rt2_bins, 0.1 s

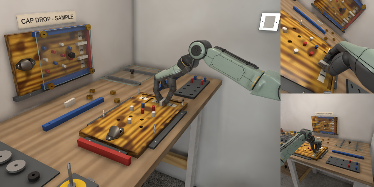R 468 288 41, 3 3 -100, 77 64 4, 7, tips 20 42 148, 31 68 150, 9 68 149, -14 51 68. Base. Camera -375 684 455, 87 -30 -39, -32 -95 0

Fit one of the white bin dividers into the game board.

0 128 128 128 128 128 128 255 128 128 128 128 128 128 128 128 128 128 128 128 128 128 128
